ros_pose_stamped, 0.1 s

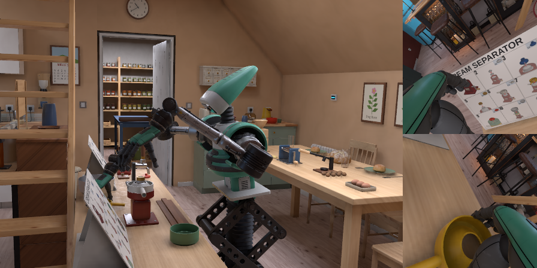R 605 -185 33, 2 0 -100, 77 64 1, 96, tips 15 -14 122, 21 110 122, 4 110 123, -12 107 121, -28 101 104. L 489 392 329, 0 0 -100, -98 -20 0, 96, tips 15 12 123, 21 -106 124, 4 -106 125, -13 -107 122, -28 -104 102. Base. Camera 627 1655 598, -26 -96 -12, -96 26 2
right_pose: {position: {x: 0.6049, y: -0.1855, z: 0.0329}, orientation: {x: 0.423, y: 0.906, z: 0.004, w: 0.009}}
right_gripper: {position: 0.0960}
right_thumb: {thumb_x: 0.0152, thumb_y: -0.0137, thumb_z: 0.1225}
right_index: {index_x: 0.0213, index_y: 0.1099, index_z: 0.1225}
right_middle: {middle_x: 0.0038, middle_y: 0.1100, middle_z: 0.1232}
right_ring: {ring_x: -0.0124, ring_y: 0.1067, ring_z: 0.1211}
right_little: {little_x: -0.0279, little_y: 0.1011, little_z: 0.1041}
left_pose: {position: {x: 0.4894, y: 0.3918, z: 0.3294}, orientation: {x: 0.776, y: -0.631, z: -0.001, w: 0.001}}
left_gripper: {position: 0.0960}
left_thumb: {thumb_x: 0.0151, thumb_y: 0.0120, thumb_z: 0.1231}
left_index: {index_x: 0.0211, index_y: -0.1057, index_z: 0.1242}
left_middle: {middle_x: 0.0040, middle_y: -0.1062, middle_z: 0.1253}
left_ring: {ring_x: -0.0125, ring_y: -0.1069, ring_z: 0.1215}
left_little: {little_x: -0.0281, little_y: -0.1044, little_z: 0.1022}
base: {forward: 0.0000, left: 0.0000, turn_left: 0.000}

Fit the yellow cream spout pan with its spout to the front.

right_pose: {position: {x: 0.6050, y: -0.1854, z: 0.0334}, orientation: {x: 0.423, y: 0.906, z: 0.004, w: 0.009}}
right_gripper: {position: 0.0936}
right_thumb: {thumb_x: 0.0145, thumb_y: 0.0036, thumb_z: 0.1266}
right_index: {index_x: 0.0203, index_y: 0.1002, index_z: 0.1254}
right_middle: {middle_x: 0.0040, middle_y: 0.1051, middle_z: 0.1245}
right_ring: {ring_x: -0.0122, ring_y: 0.1026, ring_z: 0.1222}
right_little: {little_x: -0.0282, little_y: 0.1030, little_z: 0.1036}
left_pose: {position: {x: 0.4896, y: 0.3917, z: 0.3293}, orientation: {x: 0.776, y: -0.631, z: -0.001, w: 0.001}}
base: {forward: 0.0001, left: 0.0000, turn_left: 0.000}
